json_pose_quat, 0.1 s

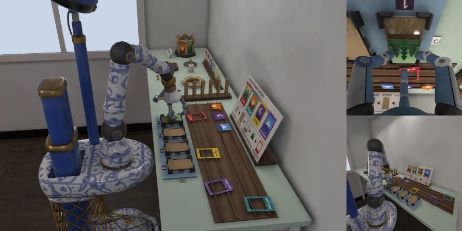R 376 254 54, 20 0 -98, 48 87 10, 50, tips 0 -34 146, 29 19 146, -27 15 146. Base. Camera 206 -1128 895, 9 85 -52, 99 -11 0
{"arm": {"position": [0.376, 0.254, 0.054], "rotation": [0.097, 0.251, 0.963, 0.025], "gripper": 0.050, "thumb": [0.000, -0.034, 0.146], "index": [0.029, 0.019, 0.146], "middle": [-0.027, 0.015, 0.146]}, "base": [0.000, 0.000, 0.000]}

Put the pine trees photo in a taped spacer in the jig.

{"arm": {"position": [0.377, 0.254, 0.048], "gripper": 0.036, "thumb": [0.000, -0.031, 0.145], "index": [0.026, 0.015, 0.146], "middle": [-0.026, 0.015, 0.145]}}
